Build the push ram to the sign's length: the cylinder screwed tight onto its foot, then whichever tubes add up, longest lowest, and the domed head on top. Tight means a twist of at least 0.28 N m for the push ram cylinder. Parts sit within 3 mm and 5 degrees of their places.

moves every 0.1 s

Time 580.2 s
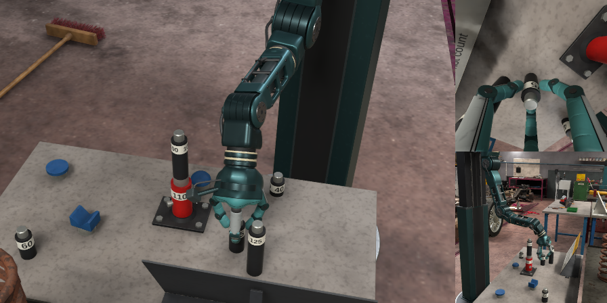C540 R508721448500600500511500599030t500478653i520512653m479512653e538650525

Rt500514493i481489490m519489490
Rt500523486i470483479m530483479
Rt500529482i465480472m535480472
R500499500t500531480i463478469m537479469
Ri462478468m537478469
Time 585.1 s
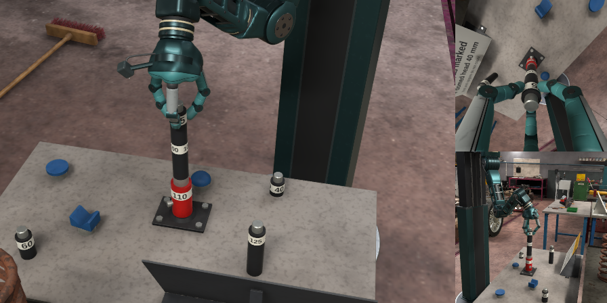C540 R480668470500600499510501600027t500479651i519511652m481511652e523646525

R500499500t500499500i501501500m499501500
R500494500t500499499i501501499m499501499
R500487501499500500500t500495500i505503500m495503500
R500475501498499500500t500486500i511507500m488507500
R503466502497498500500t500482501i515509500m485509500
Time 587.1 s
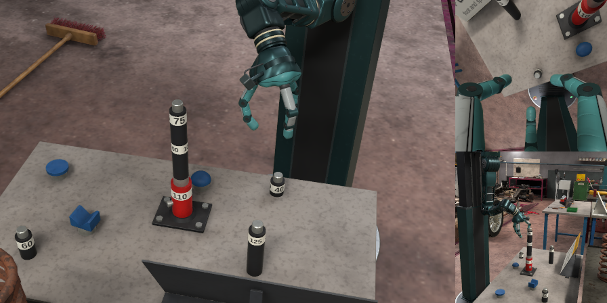C540 R529688489510597478461524589076t500453652i540523652m460523653e562652562

R507550504496495498500
R504539503496497498500
R502520501
hold
hold
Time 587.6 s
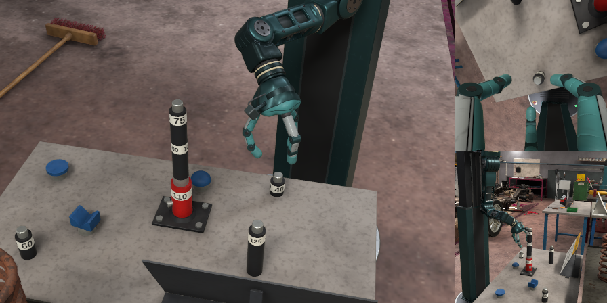C540 R531704490513596474458529586076t500453652i540523652m460523653e566651563

hold
R500504500
R500509500500499500500
R500511500
R499510500500499500500
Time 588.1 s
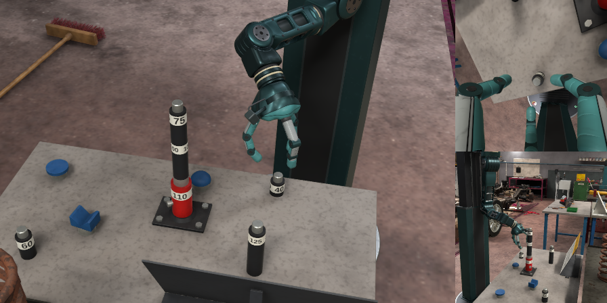C540 R531708490513596474457529586076t500453652i540523652m460523653e565651563

R500506500
hold
hold
R500500500
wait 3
R499501500
hold
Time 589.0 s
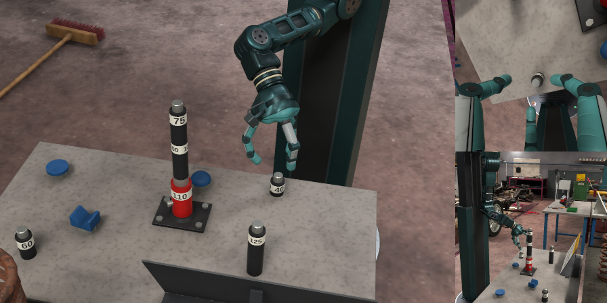C540 R531709490513596474457529585076t500453652i540523652m460523653e565651563

hold
hold
R501512500t500505500i495497500m505497499
R502525500t500511500i490494500m510494499
R501535500t500512500i490494500m511494500
R501538500t500512500i490494500m510494500
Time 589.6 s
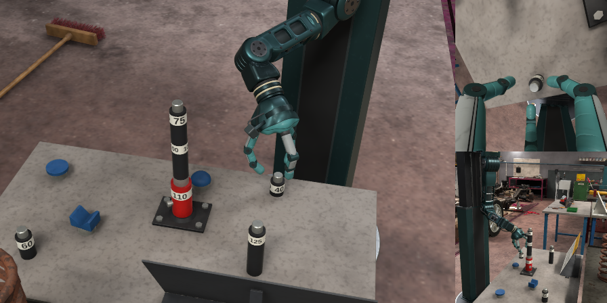C540 R531718490514596474457529585059t500462652i533519652m468519652e564651562

R500533500t500511500i490494500m510494500
R500523500500500501500t500511500i490494500m510494500
R500512500t500511500i490494500m510494500
Rt500503500i498499500m502499500
Rt500509497i488493495m512493495
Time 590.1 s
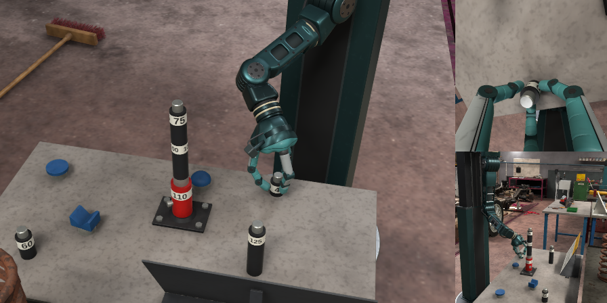C540 R532729490513596474456529585030t500477652i521512653m480512653e561652560

Rt500521489i473485483m527485483
Rt500532481i461478469m538478469
Rt500531480i461478467m538478467
R500498500t500530481i462478468m538478468
R499493500
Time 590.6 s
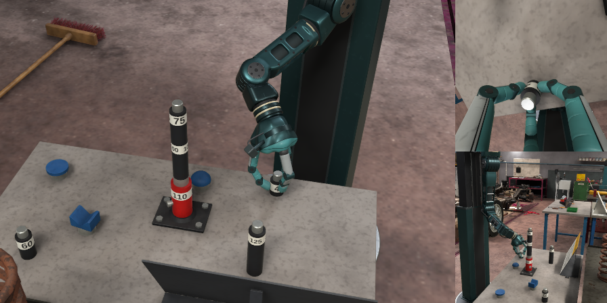C540 R532728489513596474456529585025t500481650i519511651m482510651e562652560

R498485501t500529482
R494471503501502500500
R490459505501504500500
R485452505501506500500
R481448504501507500500
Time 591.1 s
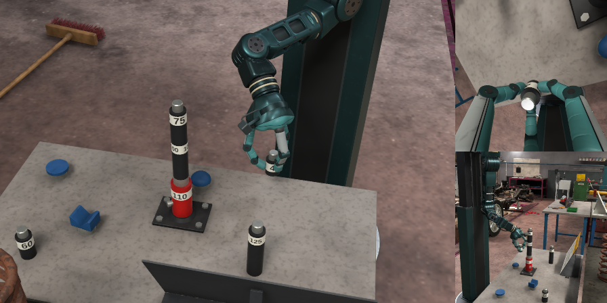C540 R527712491511596475461528588025t500481650i519511651m482510651e565651561

R479447502501507500500
R477448500501507501500
R475449496501507501500
R473449494501506500500
R472450491501506500500
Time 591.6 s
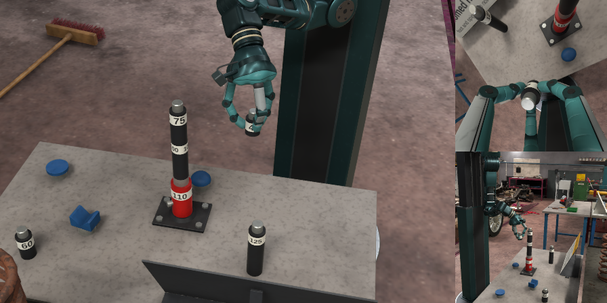C540 R515685490507597475472526592025t500481650i518511651m482510651e559653555

R471451490502505500500
R470453487502505500500
R468454485501504500500
R467456482501503500500
R466458480501503500500
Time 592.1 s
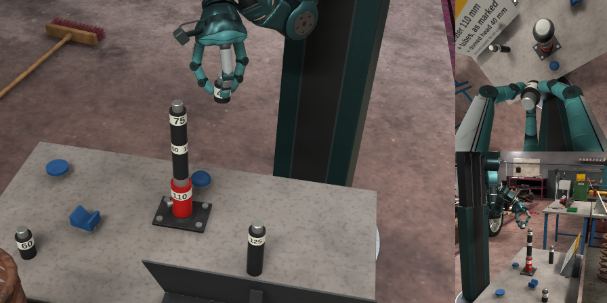C540 R499660483505597477480524595025t500481650i518511651m482510651e534652540

R464462477501503500500
R464467476
R468480478500501501500
R474494482500501501500
R484506489
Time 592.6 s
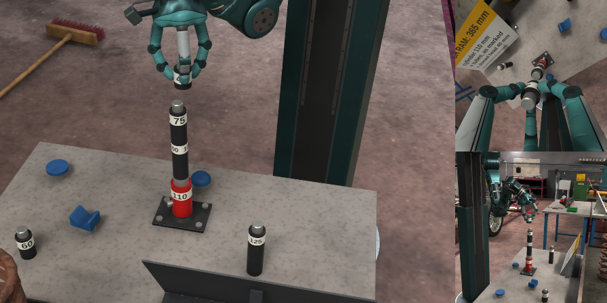C540 R482647472504598478483522596025t500481650i518511651m482510651e514643526

R493511495500500501500
R499509500
hold
R500500500
hold
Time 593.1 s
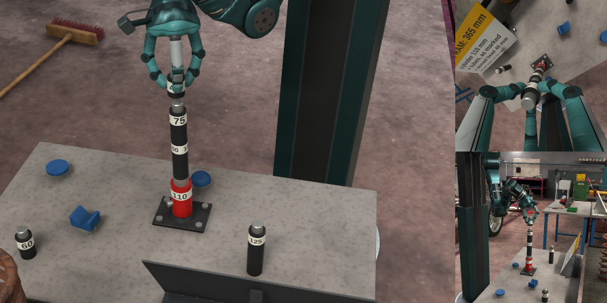C540 R480650471504598478483522596025t500481650i518511651m482510651e515643526

hold
R501502500i461479468m538479468
R501505499i461479468m538479468
R501508499i461479468m539479468
R501510500t500528482i461479468m539479468
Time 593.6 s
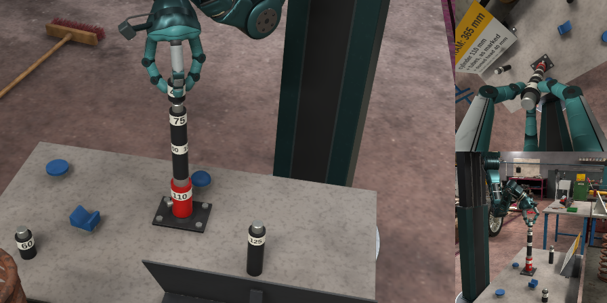C540 R480653470504598478482522596025t500481650i518511651m482510651e516644527

R501512500i461479468m539479468
R500513500i461479468m539479468
R500513500i461479468m539479468
R500512500t500528483i461479468m539479468
R500508500i461479468m539480468
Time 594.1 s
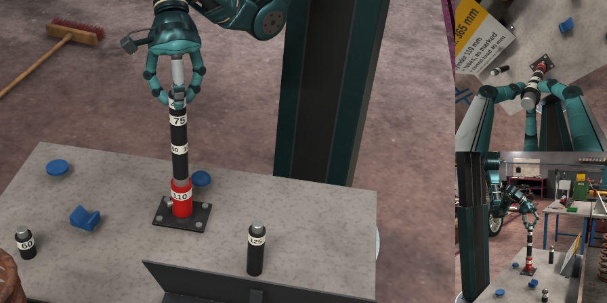C540 R480659470504597478482522596025t500481650i518511651m482510651e519646529

Ri461480468m539480468
Ri461480468m539480468
Ri461480468m538480469
Ri461480468m538480469
R500500500i461480468m538480469
Ri461480468m539480469
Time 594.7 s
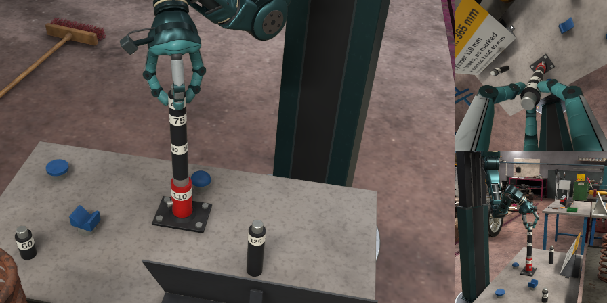C540 R480659470504598478483522596024t500481650i518511651m482510651e519646529

Ri461480468m539480469
Ri461480468m539480469
R500500500i461480468m539480469
Ri461480468m539480469
Ri461480468m539480469
Ri461480468m539480469
Ri461480468m539480469
Ri461480468m539480469
R500500500i461480468m539480469
Ri461480468m539480469
Ri461480468m539480469
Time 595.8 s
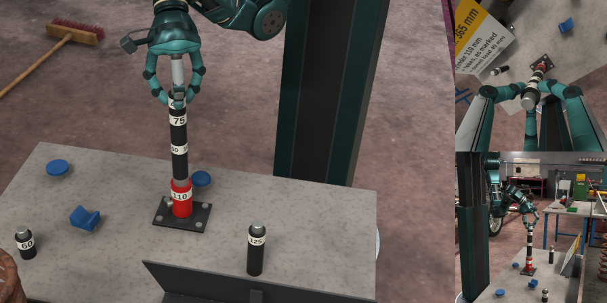C540 R480659470504598478483522596024t500481650i518511651m482510651e519646529

Rt500516492i475488486m524488486
Rt500502499i497499499m503499499
Rt500499500i501500500m499500500
Rt500499500i501501500m499501500
Rt500499500i501500500m499501500
Rt500498500i501501500m499501500
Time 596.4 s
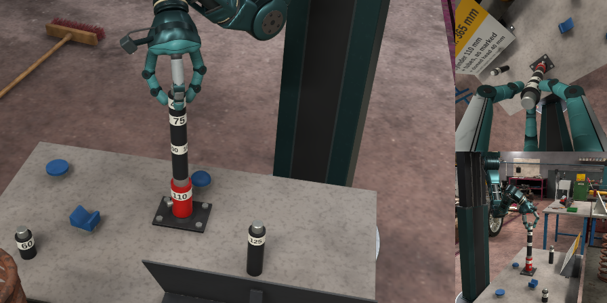C540 R480659470504598478483522596030t500478651i521512652m480512652e519646529

Rt500491500i507504499m492504500
Rt500483501i513508500m486508501
Rt500480501i516509500m483510500
Rt500480501i517510501m483510501
Rt500484500i515509500m485509500
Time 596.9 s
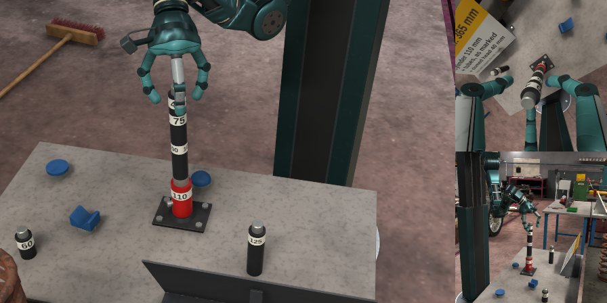C540 R480659470504598478482522596074t500454652i539522652m461522652e519646529

Rt500489500
hold
hold
hold
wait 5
R500498500
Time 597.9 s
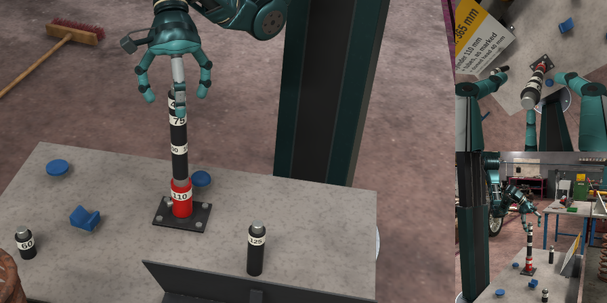C540 R480659470504598478483522596091t500446652i546527652m454527652e519646529

R501494500
R501485500
R500476500
R499465500
R498458502
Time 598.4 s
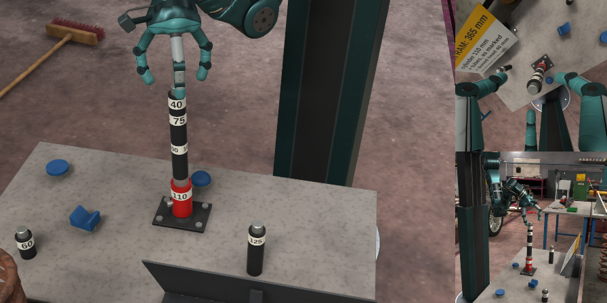C540 R480647470503597478482522596091t500446652i546527652m453527652e514643526

R495461509500501501500
R492471518500502503500
R488488530501503506500
R489500529501502506500
R494503517501501503500
